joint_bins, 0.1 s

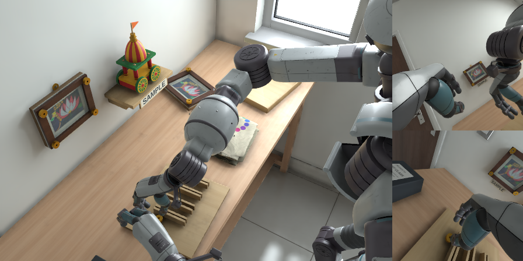R joints 95 -1 -100 93 35 -79 88, 602 321 78, 0 0 -100, 97 25 0, 35, tips 21 30 153, 34 86 155, 9 85 155. L joints 122 112 -130 129 -81 -20 150, 534 472 247, 75 -15 -64, -63 13 -77, 24, tips 21 -35 153, 30 -80 155, 6 -80 155. Torso joints 490. Base. Camera 115 820 1112, 38 -60 -71, -85 -53 -1

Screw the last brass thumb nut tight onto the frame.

127 128 127 128 127 128 129 75 128 128 128 128 128 128 128 128 128 128 128 128 128 128 128 128 52 128 128 128 128 128 128 128 128 128 128 128 128 128
